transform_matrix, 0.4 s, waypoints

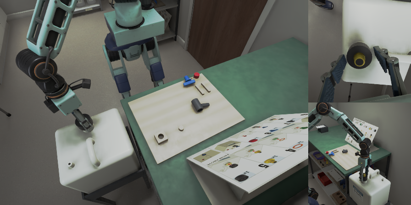R 442 -351 55, 0 1 -100, 93 38 0, 74. Base. Camera 842 -203 597, -54 21 -81, 40 92 -3
matrix: -0.376 0.926 -0.001 0.442 0.926 0.376 0.006 -0.351 0.005 0.001 -1.000 0.055; gripper: 0.074
base: 0.000 0.000 0.000

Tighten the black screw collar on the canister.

matrix: -0.376 0.927 -0.001 0.441 0.927 0.376 0.006 -0.350 0.005 0.001 -1.000 0.055; gripper: 0.034
